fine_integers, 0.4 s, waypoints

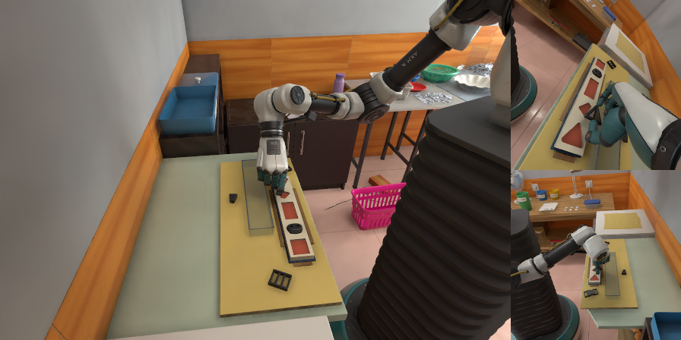R 420 -285 894, 1 0 -100, 41 91 0, 19, tips 17 23 106, 17 70 108, 6 44 65, -10 42 58, -22 41 52. Base. Camera 714 219 1371, -34 -74 -58, -90 43 -2
41967,-28527,89387,6531,30637,-23,1868,1663,2321,10633,1690,6973,10758,650,4405,6474,-999,4184,5751,-2183,4122,5240,0,0,0

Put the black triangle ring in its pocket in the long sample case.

39005,-31853,88371,5633,30884,82,1553,1663,2421,10533,1711,6617,10636,648,4406,6465,-1008,4154,5758,-2119,4046,5216,2,18,1
